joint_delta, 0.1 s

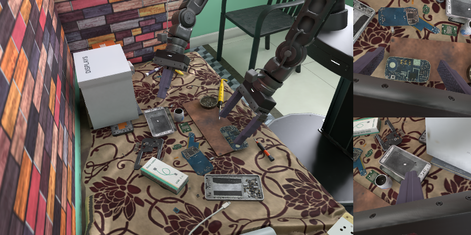R joints 24 60 30 78 -24 16 -40, 740 -104 63, 53 46 -71, 65 -76 -1, 0. L joints -40 48 -40 116 -48 -10 53, 604 123 56, 55 -8 -83, -15 -99 0, 110. Torso joints 500. Camera 969 666 675, -25 -70 -67, -92 38 -5

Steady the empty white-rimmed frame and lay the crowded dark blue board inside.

R505512505493496498488501 L497508496499507495498500
